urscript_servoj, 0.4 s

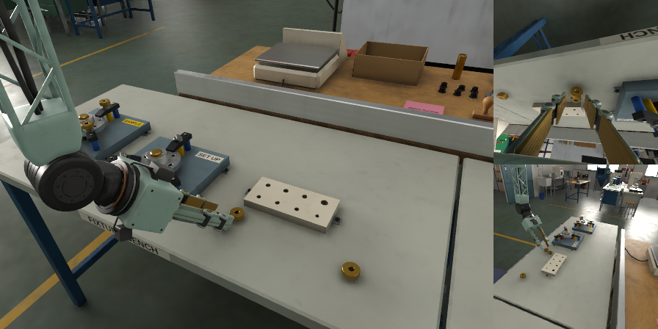R joints -27 45 137 -135 47 2, 715 155 55, 67 -23 -71, 33 94 0, 47. Torso joints 159. Base. Camera 287 -204 579, 69 43 -58, 50 -86 -5
servoj([-0.4709, 0.7830, 2.3994, -2.3629, 0.8140, 0.0394])
rq_move(187)
set_torso([0.159])
set_base([0.000, 0.000, 0.0000])

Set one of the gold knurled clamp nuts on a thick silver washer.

servoj([-0.4707, 0.8282, 2.3946, -2.3894, 0.8443, 0.0772])
set_base([0.000, 0.000, -0.0003])
